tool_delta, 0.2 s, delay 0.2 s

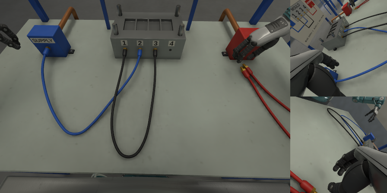R 357 347 372, -2 100 9, -99 -1 -14, 27, tips 15 25 124, 24 68 125, 6 68 125. L -413 254 291, 0 100 0, -78 0 -63, 96, tips 15 12 123, 21 -104 125, 4 -107 125. Base. Head 1 59. Camera 419, 0 86 52, 100 0 0

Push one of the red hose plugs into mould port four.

R509460503501500498501t500500500i500499500m500500500 L500500500t500500500i500498499m500500500 B500500500 E500500
